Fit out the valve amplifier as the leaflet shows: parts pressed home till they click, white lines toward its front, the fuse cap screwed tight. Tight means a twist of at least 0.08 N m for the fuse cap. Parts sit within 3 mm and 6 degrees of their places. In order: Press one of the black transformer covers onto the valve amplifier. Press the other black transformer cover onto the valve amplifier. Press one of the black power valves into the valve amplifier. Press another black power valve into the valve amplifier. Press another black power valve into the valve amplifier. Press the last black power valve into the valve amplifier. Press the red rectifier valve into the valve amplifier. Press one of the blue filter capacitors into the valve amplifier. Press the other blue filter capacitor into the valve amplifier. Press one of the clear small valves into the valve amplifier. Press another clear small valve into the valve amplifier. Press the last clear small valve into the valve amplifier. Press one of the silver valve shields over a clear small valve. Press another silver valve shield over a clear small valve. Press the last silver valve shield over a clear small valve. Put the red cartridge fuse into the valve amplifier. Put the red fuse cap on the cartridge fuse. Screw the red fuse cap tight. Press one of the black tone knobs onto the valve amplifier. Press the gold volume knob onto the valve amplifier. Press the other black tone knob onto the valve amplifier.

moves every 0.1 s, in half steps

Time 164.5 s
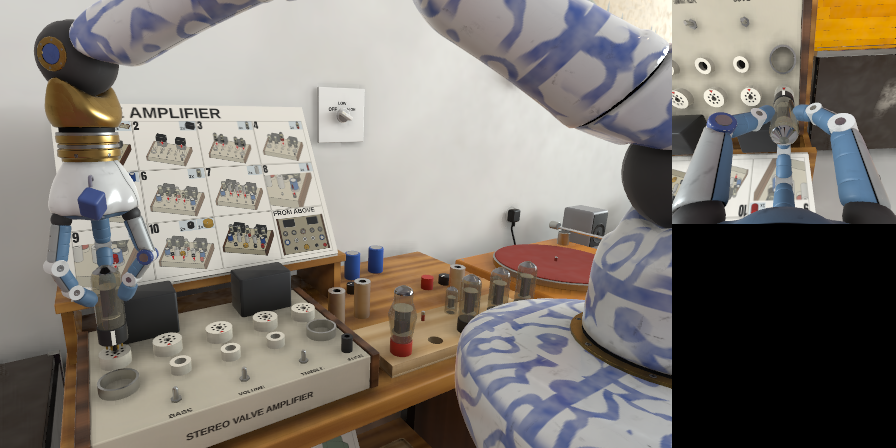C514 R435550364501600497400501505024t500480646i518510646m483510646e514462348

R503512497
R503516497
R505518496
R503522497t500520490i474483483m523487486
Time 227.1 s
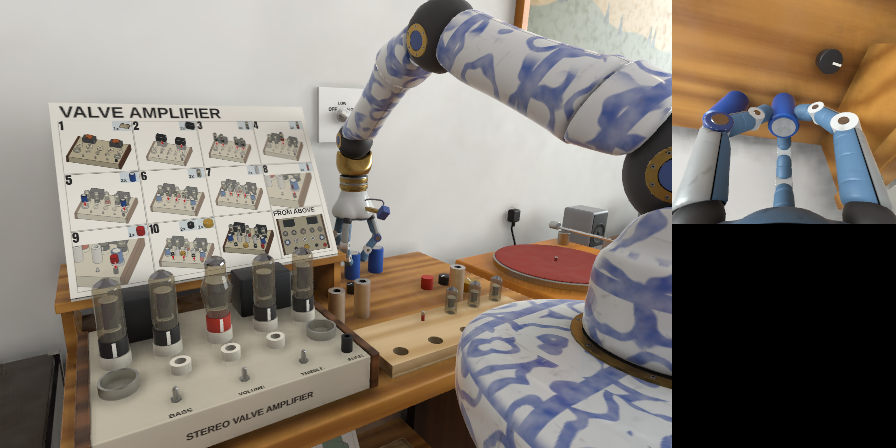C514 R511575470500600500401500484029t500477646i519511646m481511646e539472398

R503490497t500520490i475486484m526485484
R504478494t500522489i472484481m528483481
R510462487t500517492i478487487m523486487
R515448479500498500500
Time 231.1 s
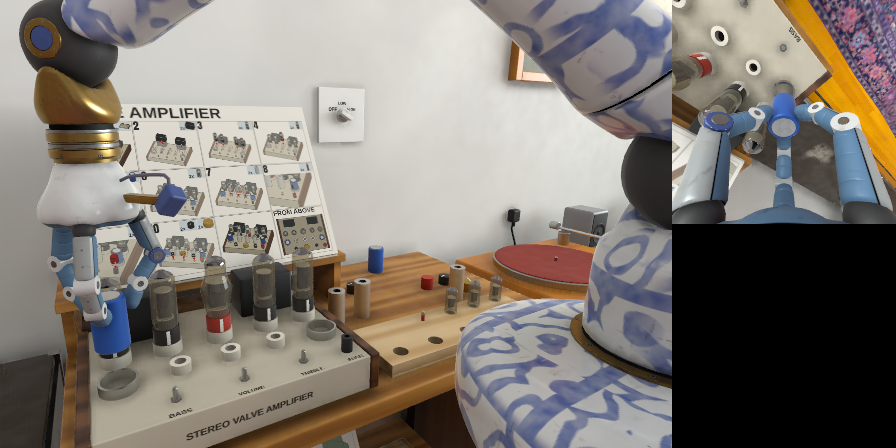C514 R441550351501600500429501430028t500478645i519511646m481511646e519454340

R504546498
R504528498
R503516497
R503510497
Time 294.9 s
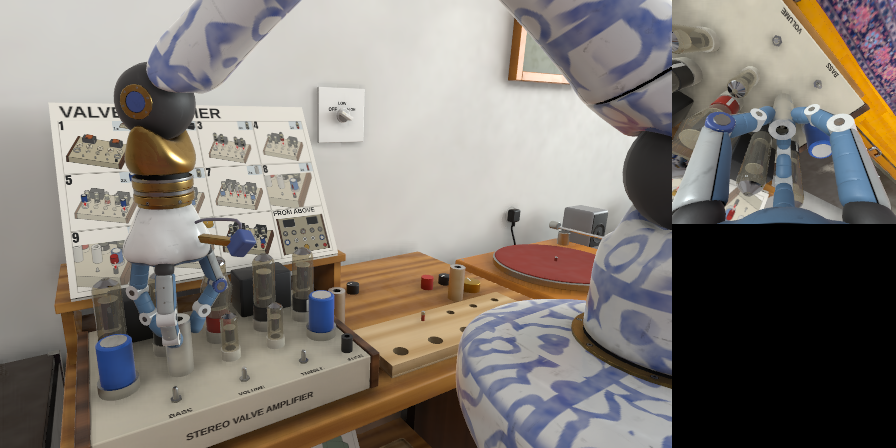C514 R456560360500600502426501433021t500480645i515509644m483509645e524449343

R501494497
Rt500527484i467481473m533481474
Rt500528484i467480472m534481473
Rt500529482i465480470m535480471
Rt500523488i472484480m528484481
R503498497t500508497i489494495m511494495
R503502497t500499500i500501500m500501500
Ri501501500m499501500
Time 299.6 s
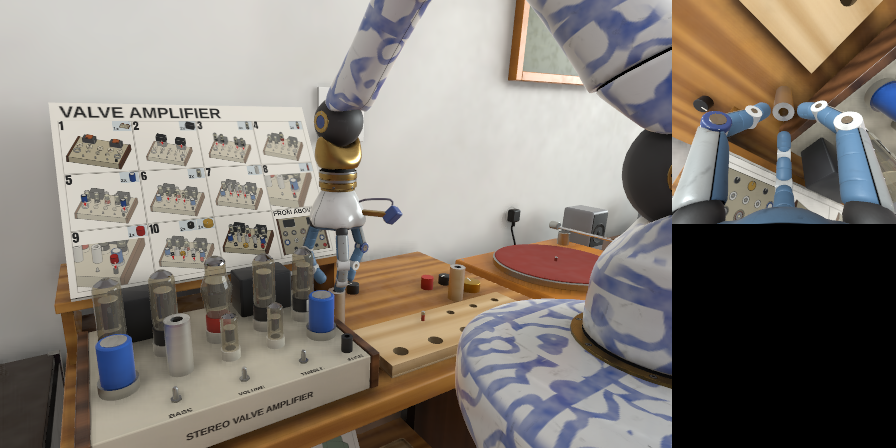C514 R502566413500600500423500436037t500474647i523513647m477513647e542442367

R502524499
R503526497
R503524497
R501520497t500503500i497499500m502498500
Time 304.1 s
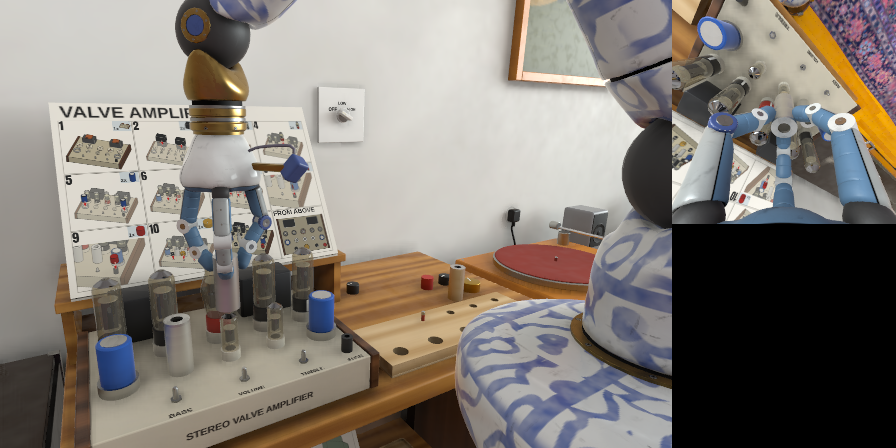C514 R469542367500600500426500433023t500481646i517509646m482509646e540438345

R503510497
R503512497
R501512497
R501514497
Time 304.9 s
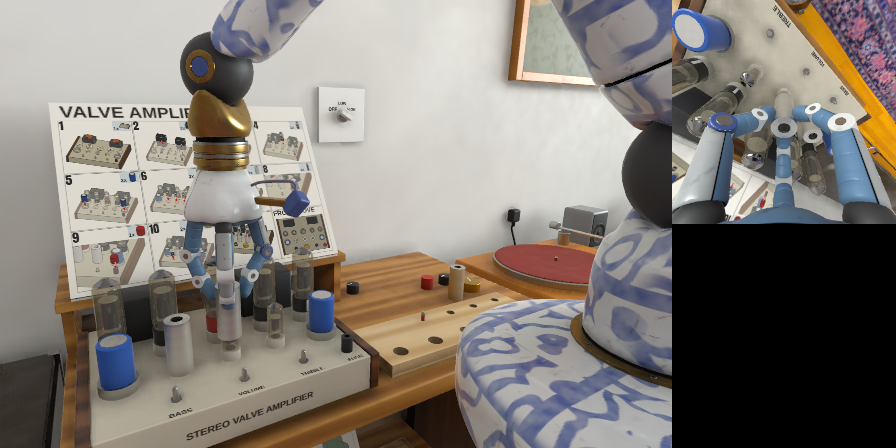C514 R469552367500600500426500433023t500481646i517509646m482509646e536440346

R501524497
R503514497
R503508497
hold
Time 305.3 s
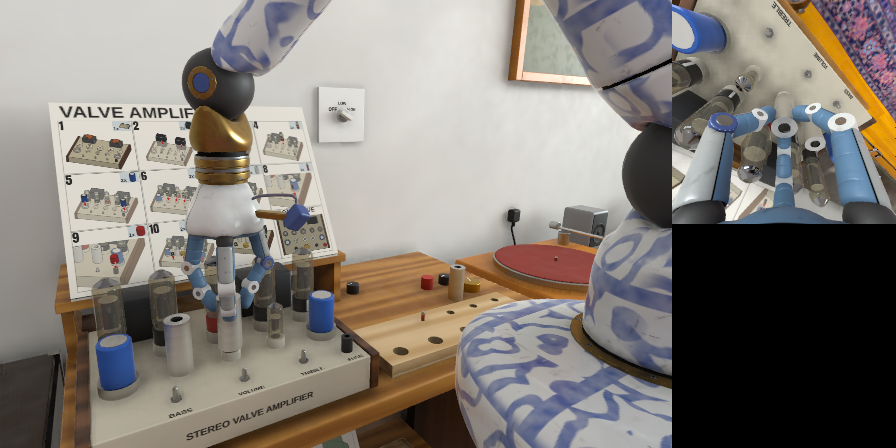C514 R469555367500600500426500433023t500481646i517509646m483510646e534441347

R501502497
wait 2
R501502497t500518491i476488486m523487486
R500504500t500527484i466482474m534481474
R500506500501500497500t500529481i463481470m536479470
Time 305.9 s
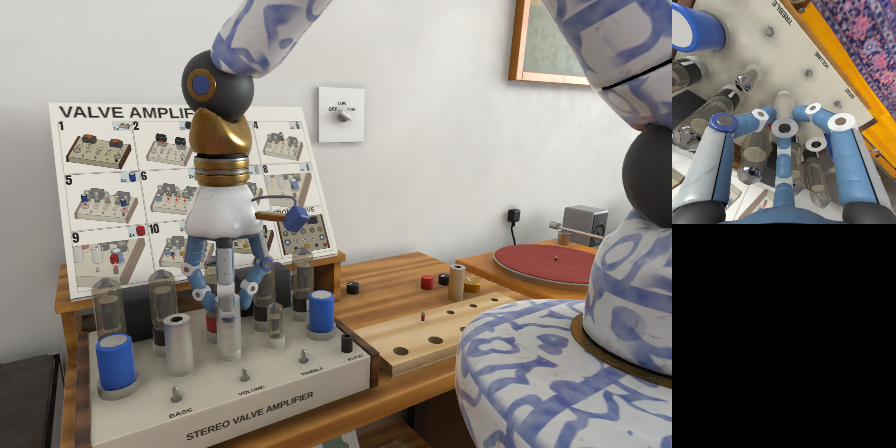C514 R469556368500600500426500433022t500482645i517510645m483510645e534442347

R501510497
R503516497500500500500
R503520497t500527483i464479470m537479470e473524513
R502526495
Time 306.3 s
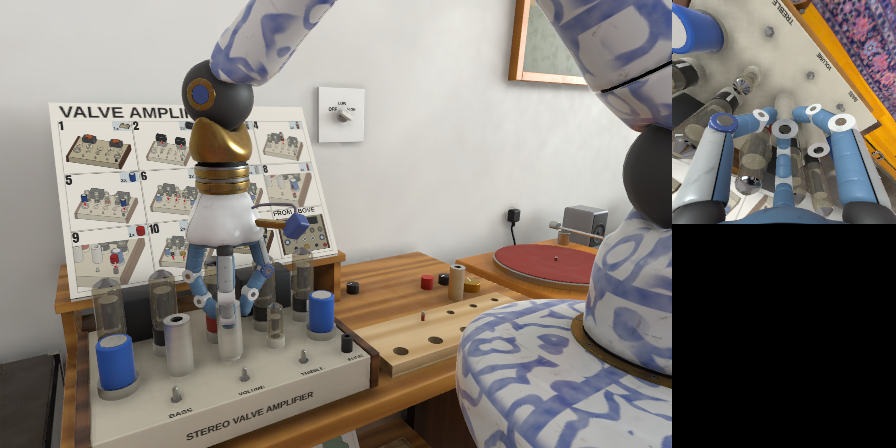C514 R469559368500600500426500433022t500483645i516510645m483510645e532443347

R500524496
R504520498
R503524497
R501522497t500528482m536480471
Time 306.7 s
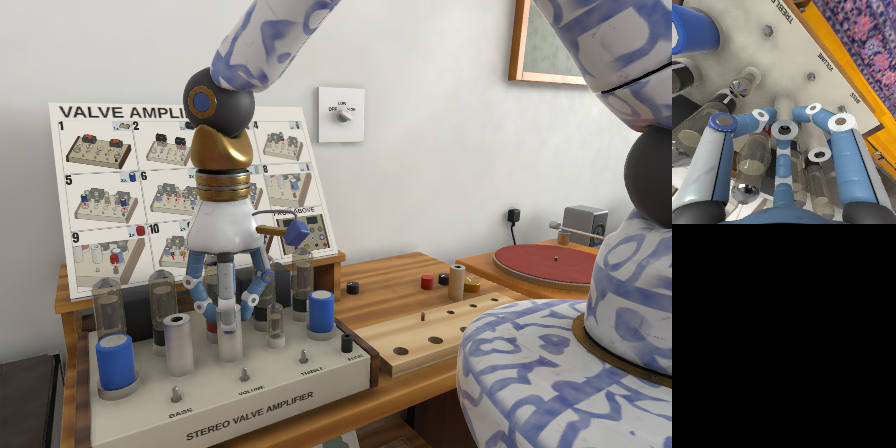C514 R469560368499600500426500433021t500483644i516510645m483509645e531443347

R501522497
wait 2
R501506497
R501494497
R501494497
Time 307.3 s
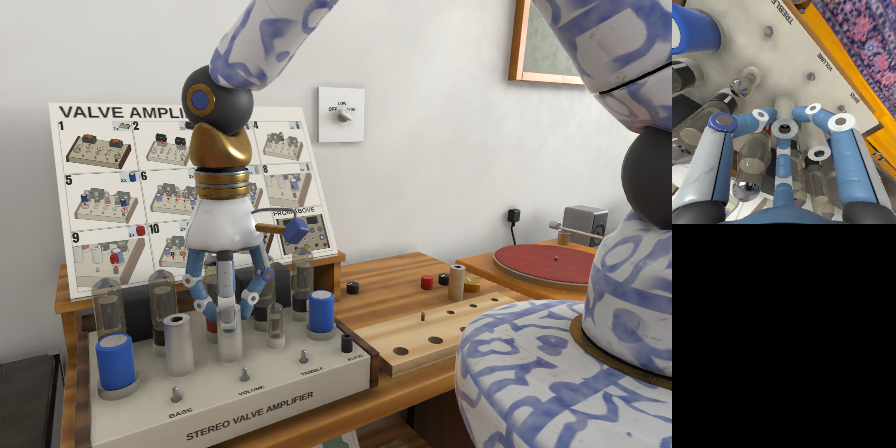C514 R469559368500600500426500433022t500482645i516510645m483509645e532443347

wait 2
R501498497t500515492i480488488m521488488
R501502497t500501500i499500500m501500500
Rt500499500i501500500m499500500
Rt500499500i501501500m499501500
Rt500499499i501501499m499501499
hold
R501500497
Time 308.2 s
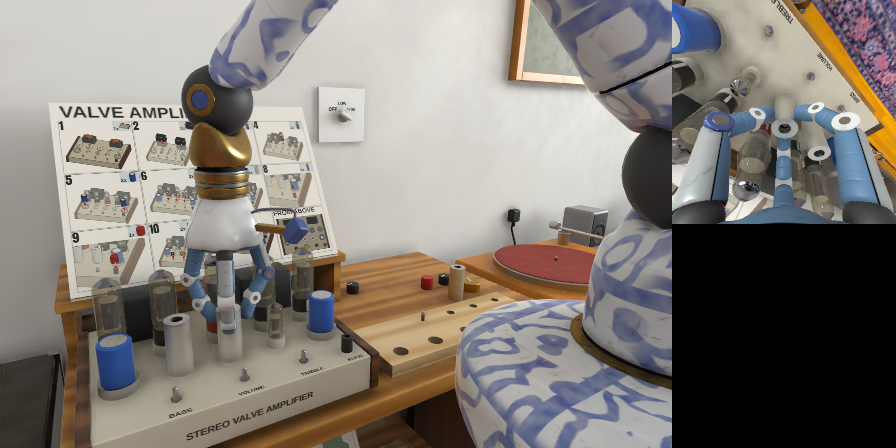C514 R469559368500600500426500433028t500479645i519511645m480511645e532443347

R501488497
R503472497t500499500i501500500m499500500
R503450497
R506436498i501501500
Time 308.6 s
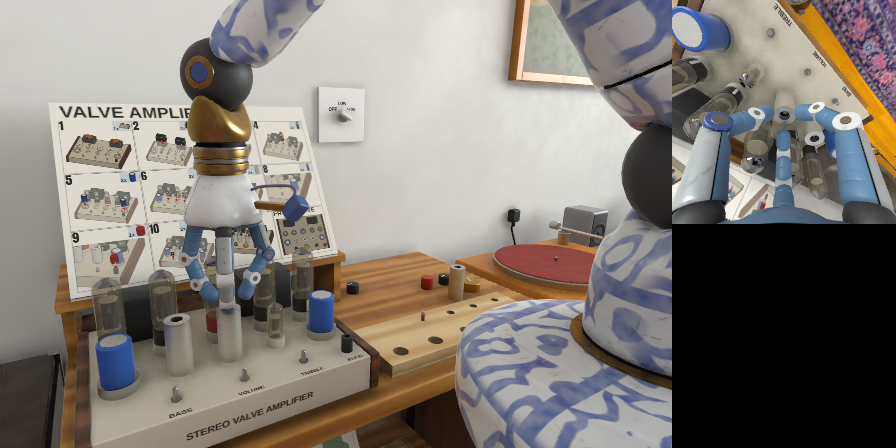C514 R469551368500600500426500433029t500478645i520511645m480511645e535441346

R518438506t500497501i502501501m498501501
R534448514t500497501m498502501
R558464526500502500500t500496501i502501501
R580482536500504500500
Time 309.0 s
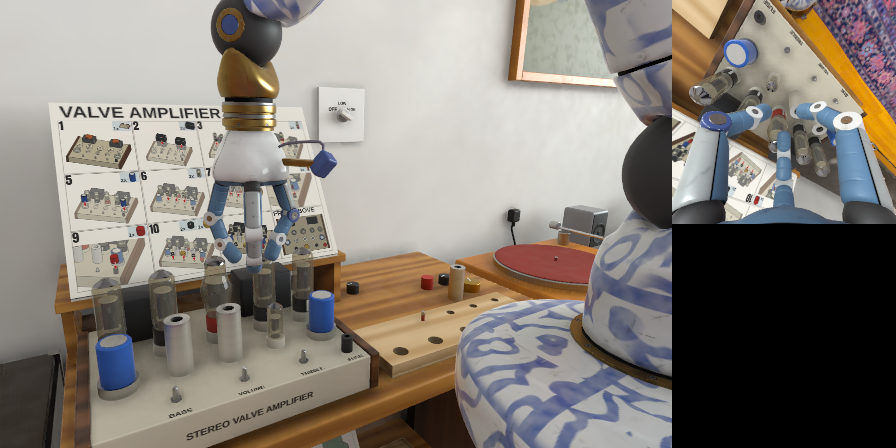C514 R478541373499600500425499434035t500475646i522512646m478513646e546435346

R591498542501504497500t500498501
R594508543501506497500
R595512545499506498500
R595514547499506498500
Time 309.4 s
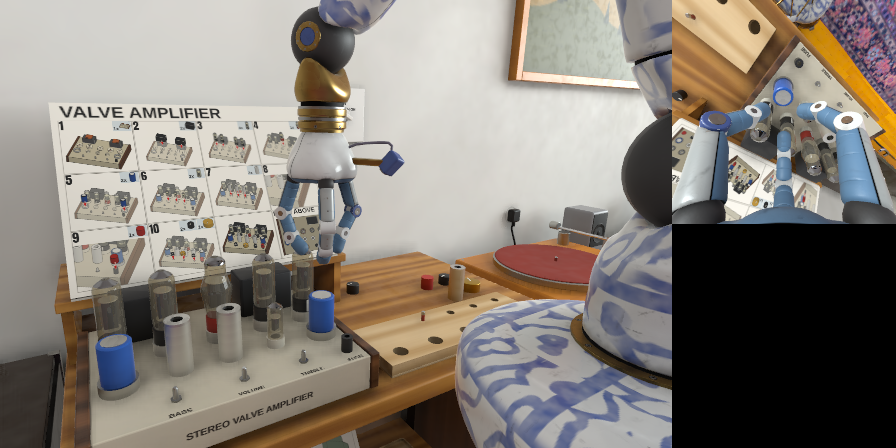C514 R496542382499600500423499437036t500473647i522513646m478513646e558430347

R592514550501506497500
R589512554502506499500
R588512556502506499500
R585514560501506497500
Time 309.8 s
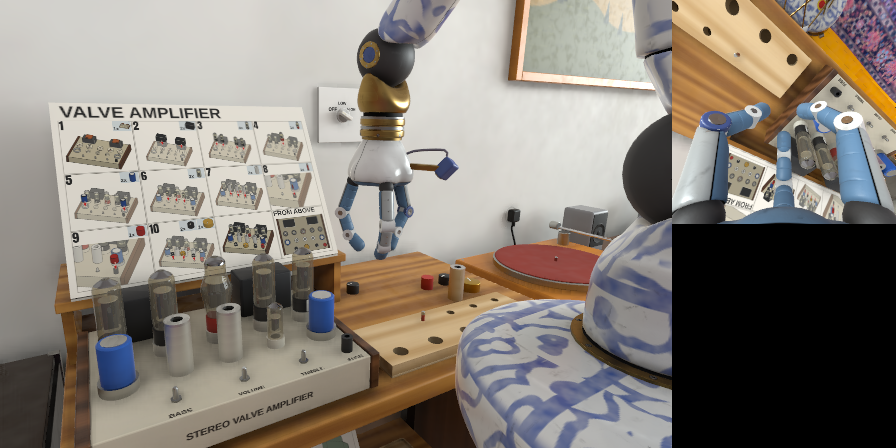C514 R518545396499600500420499441036t500473647i522513646m478513646e566428348

R581514564501508497500
R580512568502508499500
R579512571502506499500e469518556
R576514573501506497500
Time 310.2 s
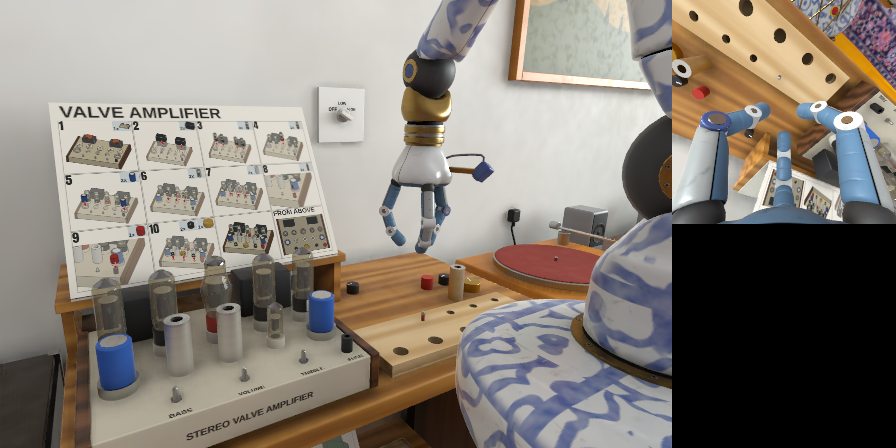C514 R535548412499600500417499445036t500473647i522513646m478513646e567429353

R571514577501506497500
R570512579502506499500
R569514578502506499500
R568518576502506499500
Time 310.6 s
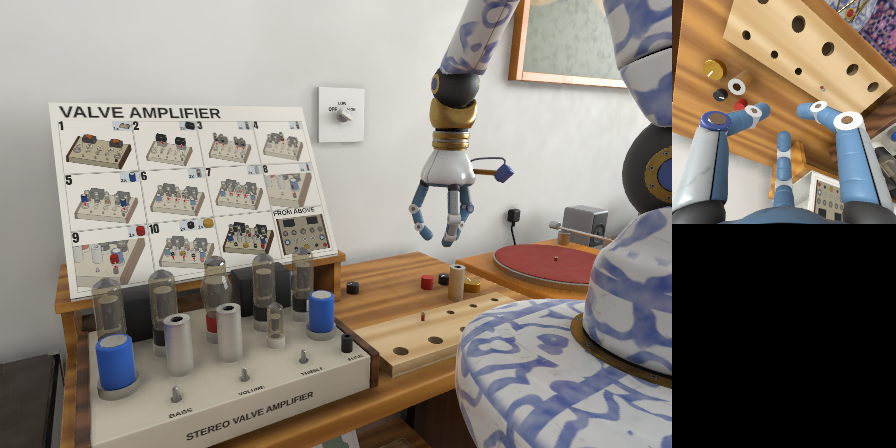C514 R548550427499600499414499448036t500473647i522513646m478513646e565432364

R562528572502504499500
R556538563502504499500
R540546544
R523550525
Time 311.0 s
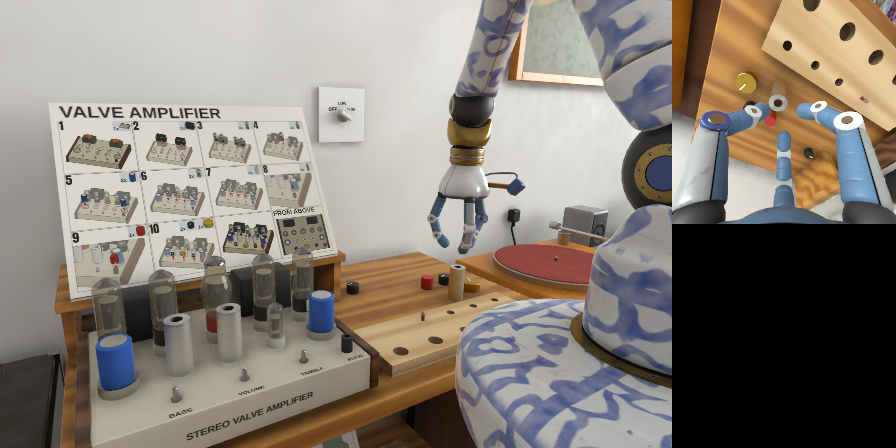C514 R560558441500600499413499451036t500473647i522513646m478513646e565439377

R509540511
R504526500
R501514497
hold
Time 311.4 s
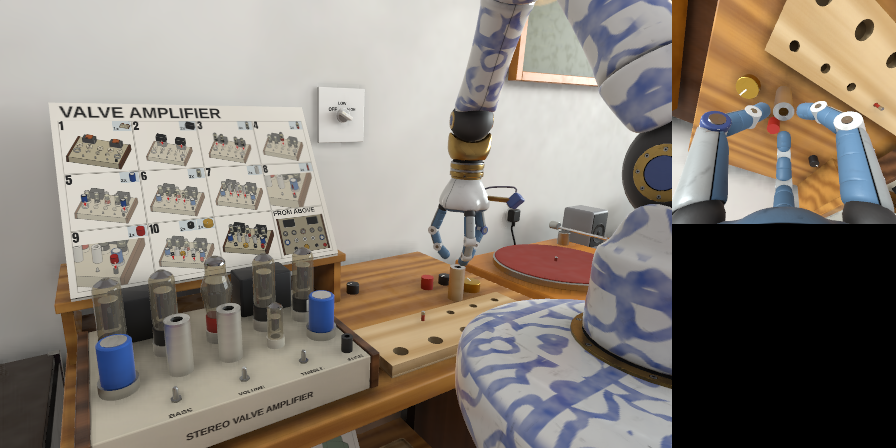C514 R561565443500600500413500451036t500473647i522513646m478513646e565442382

R501502497
hold
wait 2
R501510497
R501520497
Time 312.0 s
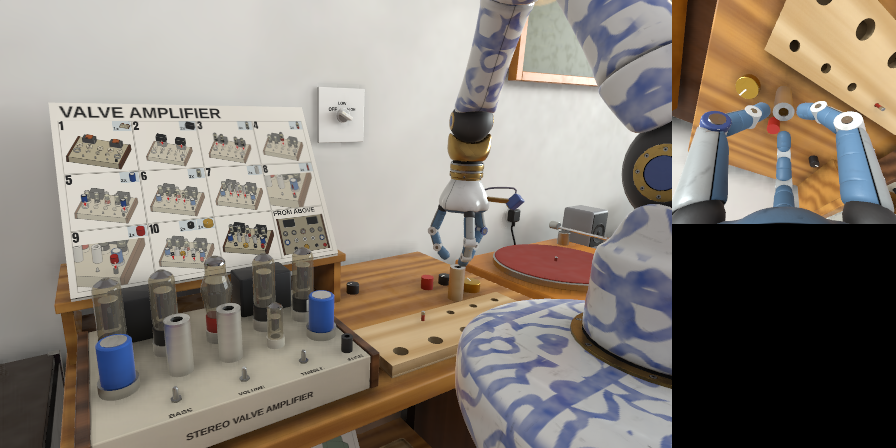C514 R561565443500600500413500451036t500473647i522513646m478513646e565442383

R502526499
R502526499
R501524497
R501522497t500503500i499499501m501499501
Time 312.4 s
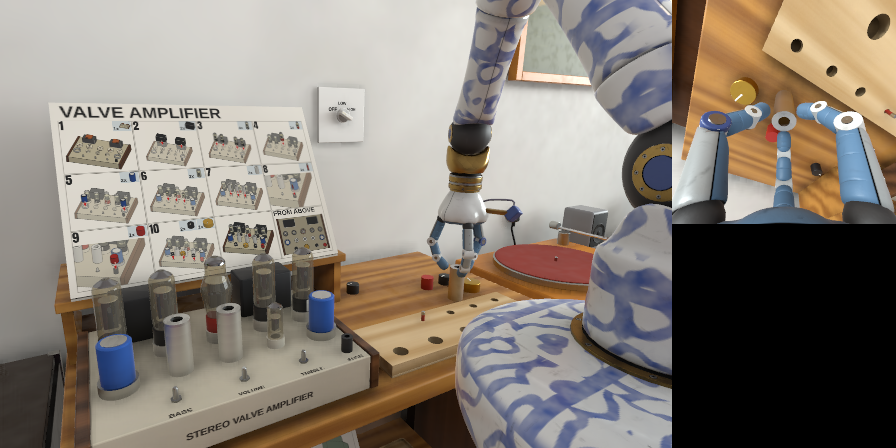C514 R561571443500600500413500451036t500473647i522513646m478513646e564445386

R501514497t500505500i497498501m503498501e477530527
R501506497t500505500i496498500m504498500e477526523
R501502497t500505500i495497500m505497500e483522522
Rt500504499i494497498m505497498e486522523
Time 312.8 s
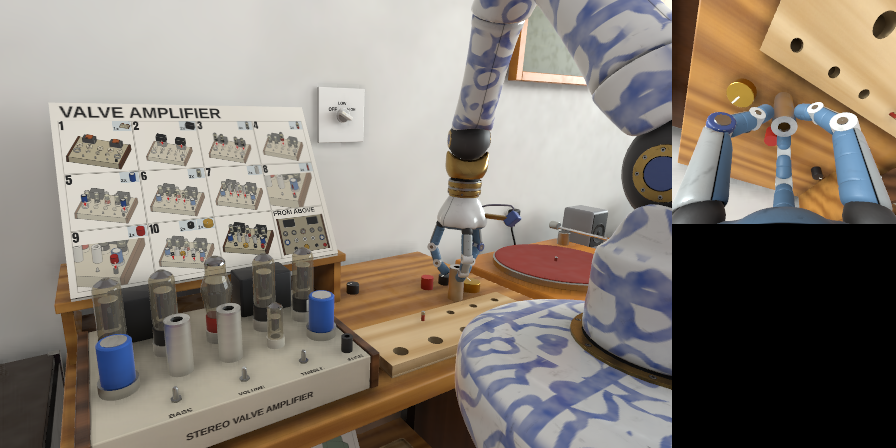C514 R561573443500600500413500451028t500479647i519511647m481511647e563446387

Rt500510495i486492493m513492493
R501502497t500516492i479488488m521488488
Rt500514493i481489489m518490490
Rt500514494m519490490
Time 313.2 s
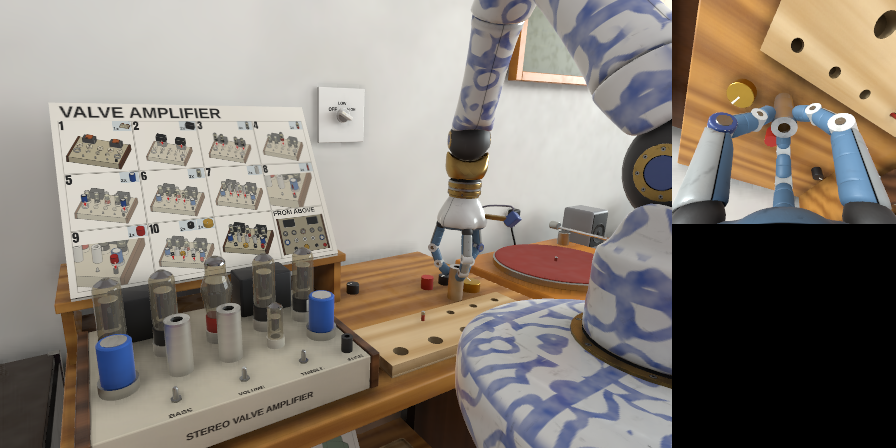C514 R561573443500600500413500451023t500481646i517510646m483509646e563446387

R503498497
R500490496
R499480492
R490470480
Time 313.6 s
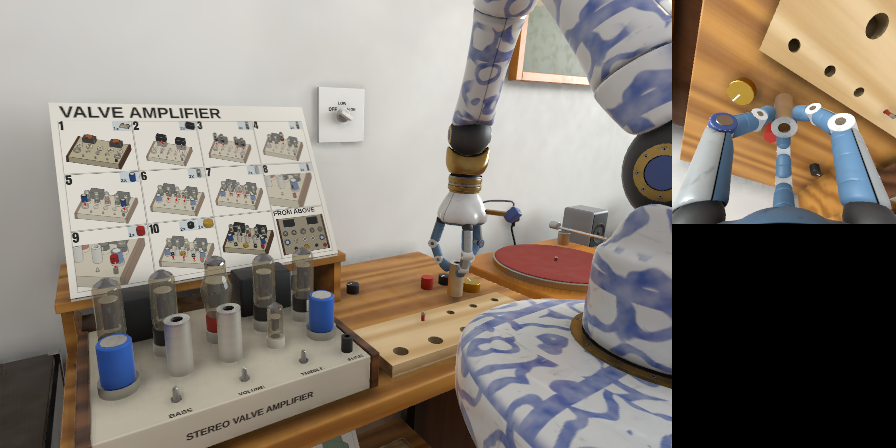C514 R561571443500600500413500451023t500481646i517510646m483509646e563444385

R477464466t500513494i482490490m518491491
R463464446
R452466431
R444468422
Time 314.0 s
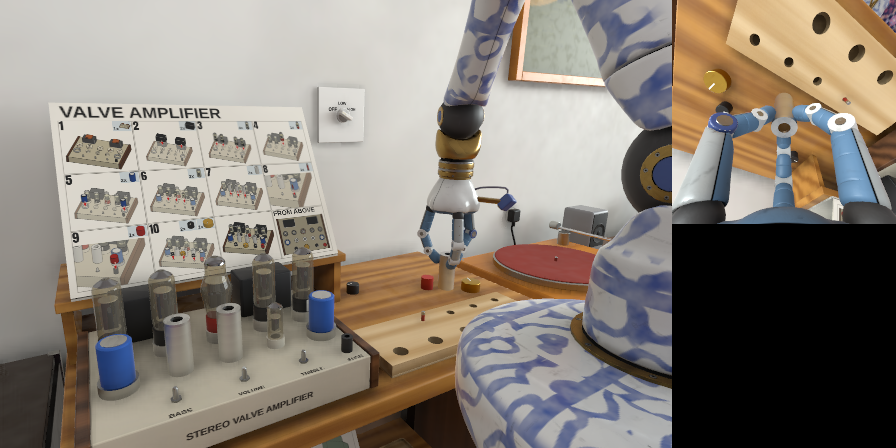C514 R551562430500600501413500451023t500481646i517510646m483509646e562437374

R440466419t500512494i483491491m517491491
R438466418
R436466418
R434464419
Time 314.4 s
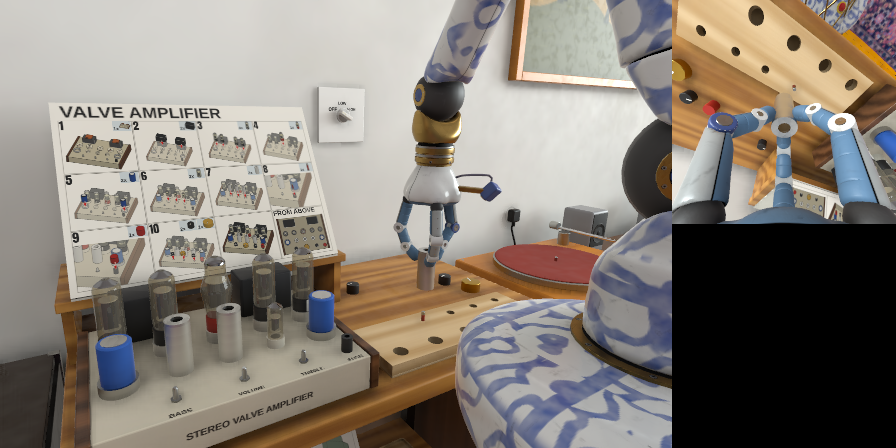C514 R537554412500600501413500451023t500481646i517510646m483509646e563431359

R431464422
R426464427t500513494i482490490
R422464431
R419462434
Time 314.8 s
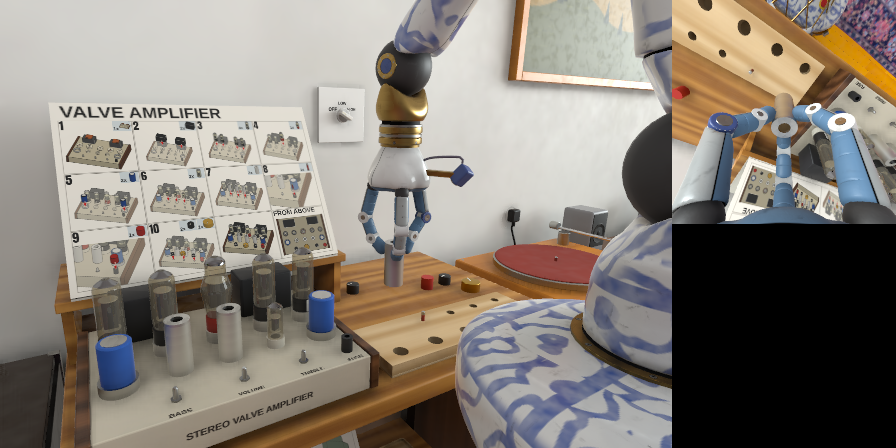C514 R521546397500600501413501451023t500481646i517510646m483509646e566428349

R416462438
R414462443
R411464448
R409466449
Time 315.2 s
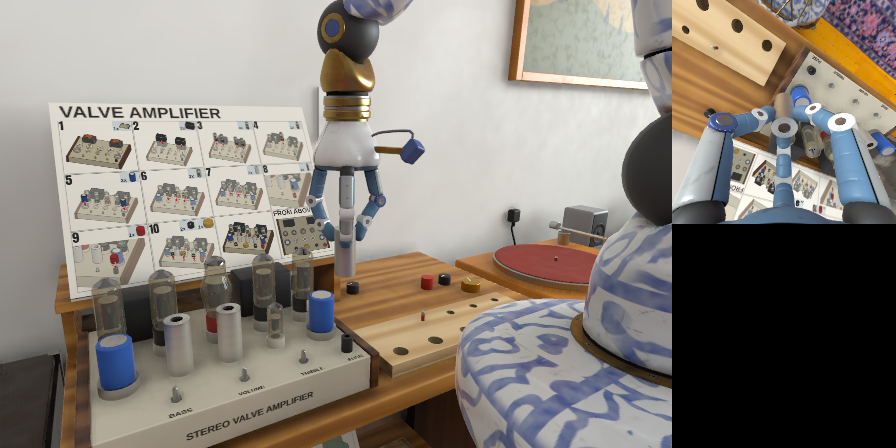C514 R502538385501600501413501451023t500481646i517510646m483509646e563428345

R410470451e434520508
R416482455e428524508
R427500459
R449522471
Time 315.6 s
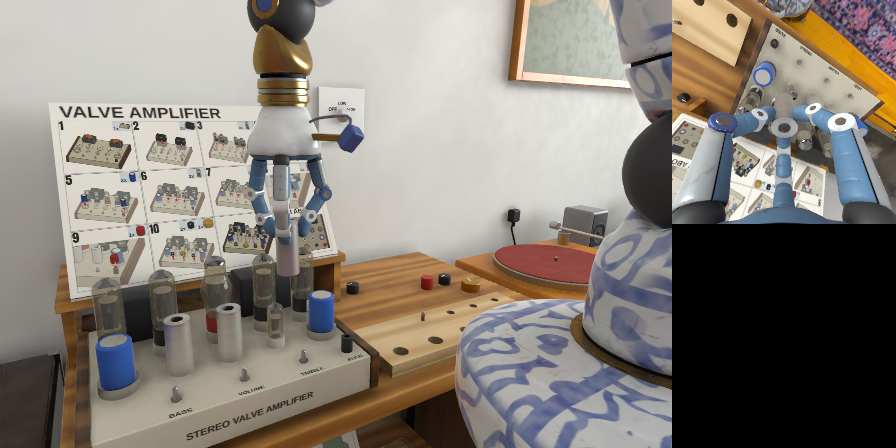C514 R484535376501600500413501451023t500481646i517510646m483509646e554431344

R473538483
R490536491
R498526494
R500516496
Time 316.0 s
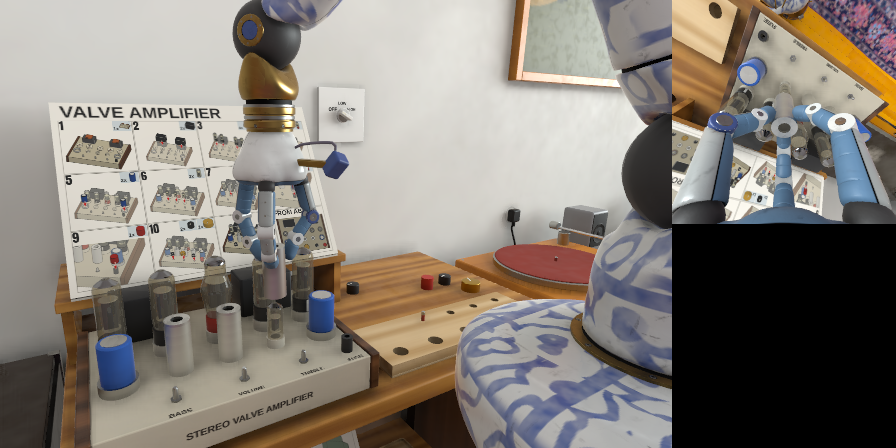C514 R482542375501600500413501451023t500481646i517510646m483509646e548434345

hold
R503502497
hold
hold
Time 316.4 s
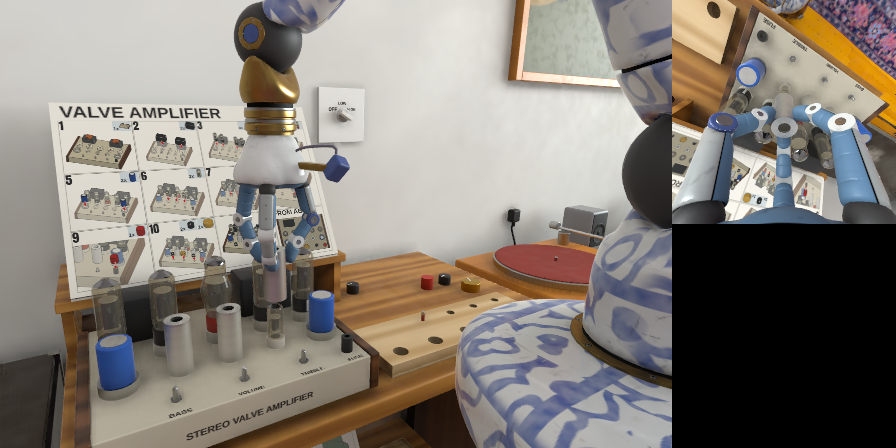C514 R482542375500600500413500451023t500481646i517510646m483509646e548434345

R503504497499500503500t500512494m518492490
R502508495500500504500
R502512495
R502516495
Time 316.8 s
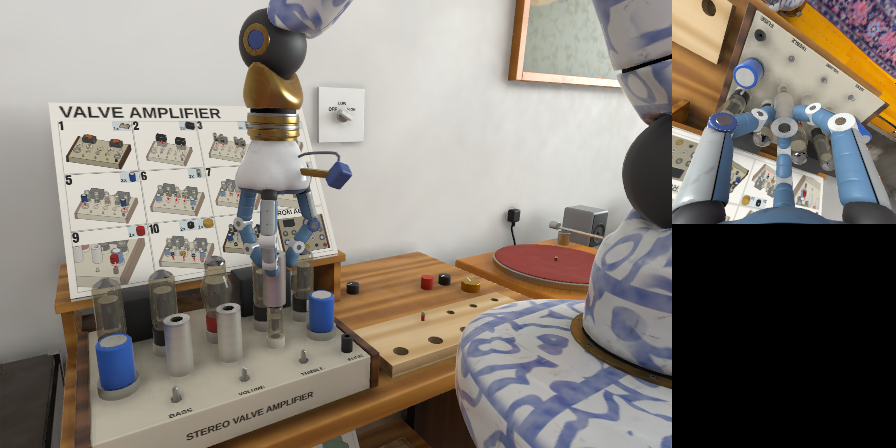C514 R482544375498600500413499451023t500481646i517510646m483510646e548434345

R501528497t500513494i481489489m519491490
R501540497
R501540497
R503534497
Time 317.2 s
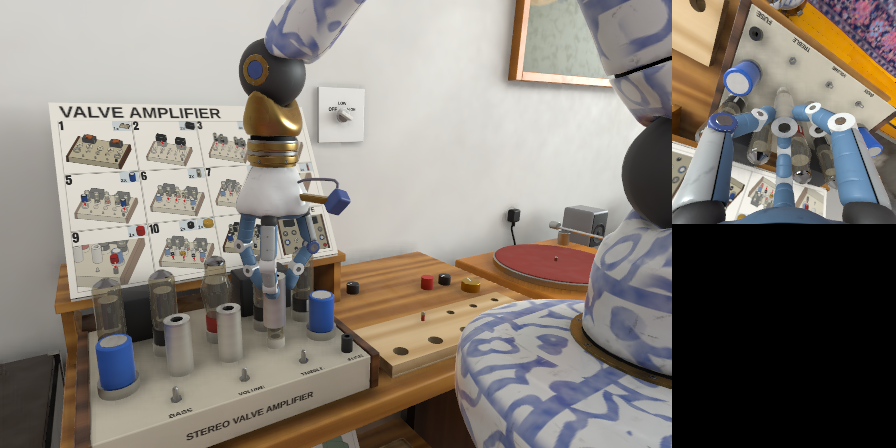C514 R482552375499600500413499451023t500481646i517509646m483510646e544436346

R503524497
R501516497
R501508497
hold
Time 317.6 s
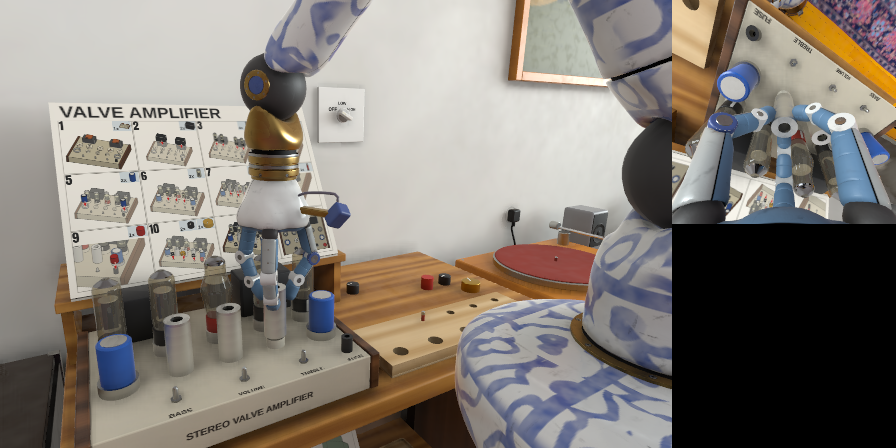C514 R482555375499600500413499451023t500481646i517509646m483510646e542437347

R503502497
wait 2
R501500497
Ri480490489m518490490
hold
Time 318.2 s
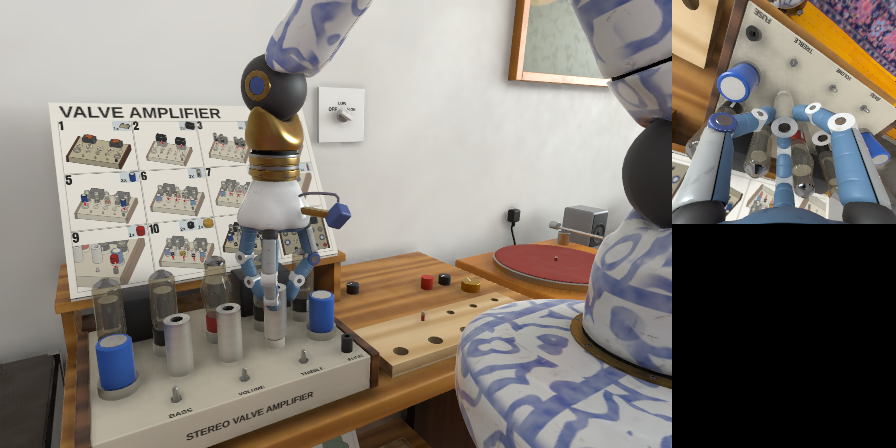C514 R482555375498600500413499451023t500481646i517509646m483510646e541437347

Rt500516492i476488486m522488487
Rt500526485i466482474m533482475
R501502497499500498500t500529482i463480469m536480470
R499506498
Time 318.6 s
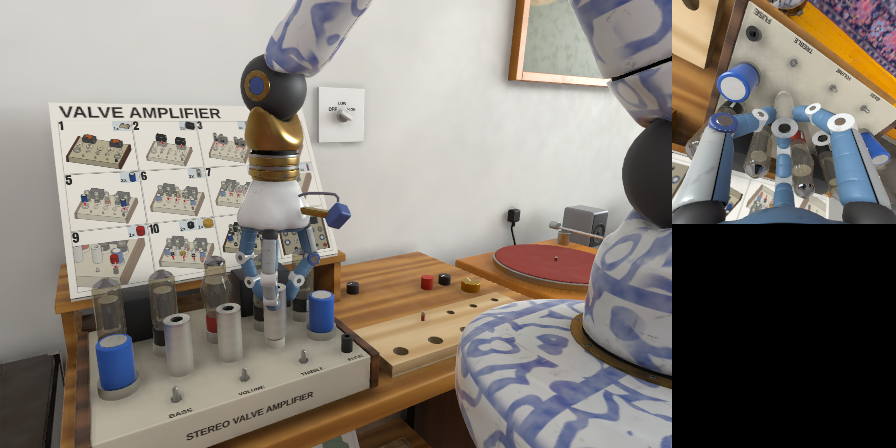C514 R482555375499600499413499451022t500482645i516510646m483509645e541437347

R499510498i463479469m537480470
R501516497
R503520497
R504524494
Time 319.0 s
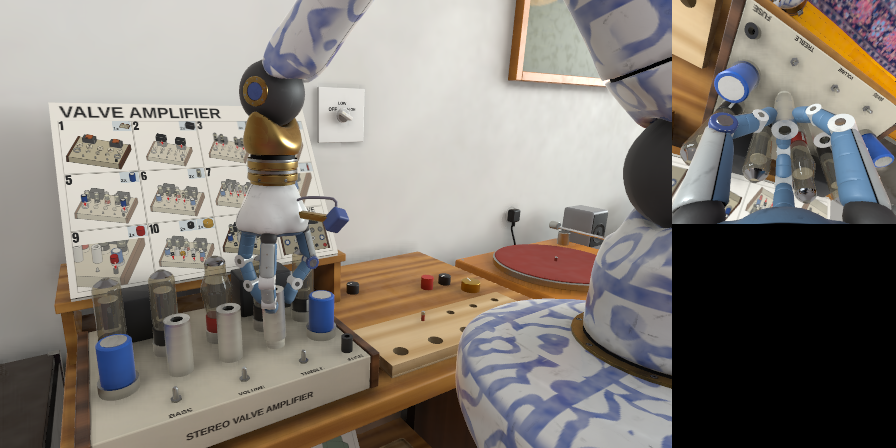C514 R481557375499600499413499451021t500483644i516510645m482509645e540438348

R504530494i465478471m537479470
R500528496500500500500
R503522497
hold
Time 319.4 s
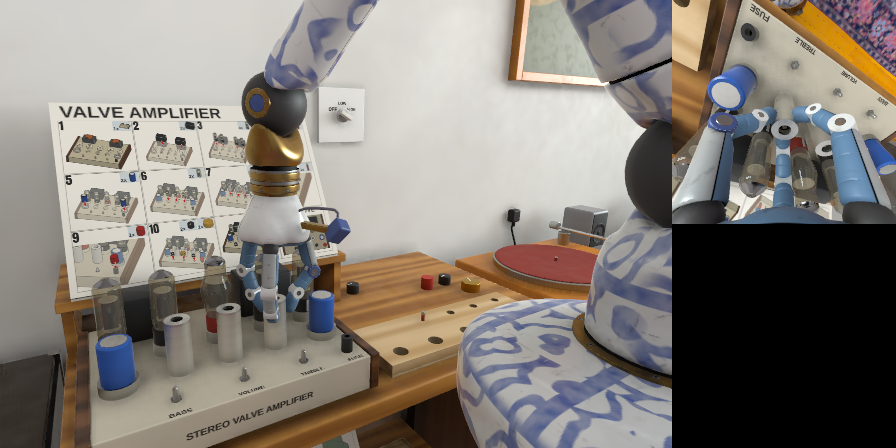C514 R482560375499600499413498451021t500482645i516510645m483509645e538439348

hold
R501506497
R501494497
R501494497
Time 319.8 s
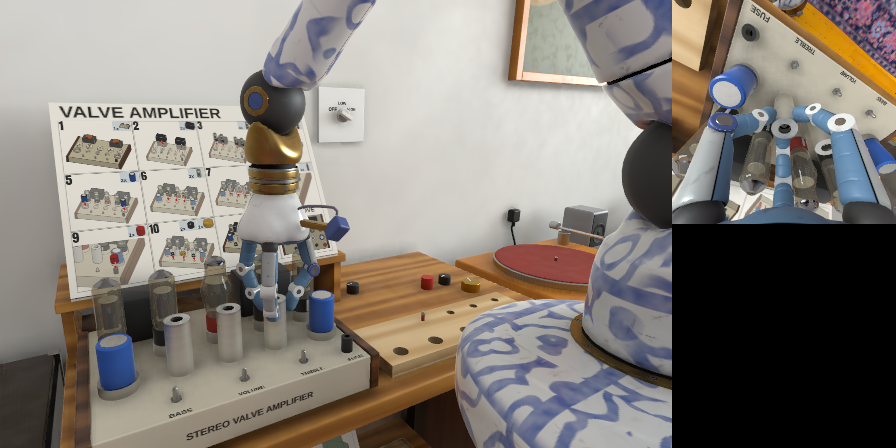C514 R482559375499600499413499451022t500482645i516510645m483509645e539439348

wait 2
R501498497t500515492i480488488m521489488
R501500497t500501500i499500500m501500500
Rt500499500i501500500m499500500
R501502497t500499500i501501500m499501500
Rt500499499i501500499m499500499
Rt500499499i501500499m499501499
R501500497
